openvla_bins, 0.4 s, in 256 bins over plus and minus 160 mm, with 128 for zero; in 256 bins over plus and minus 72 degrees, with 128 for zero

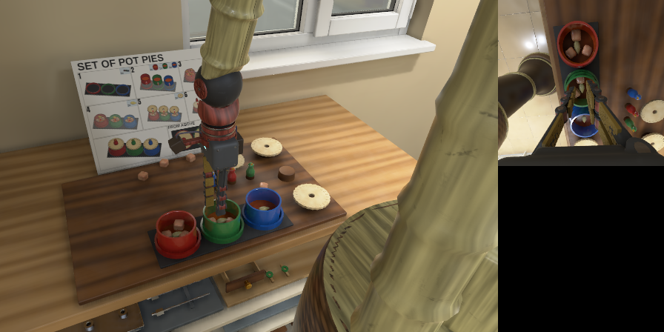R -68 78 814, -6 80 60, -39 -57 72, 23. Base. Camera 651, 6 -80 -59

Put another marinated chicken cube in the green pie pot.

100 93 134 125 113 126 65 128 128 128
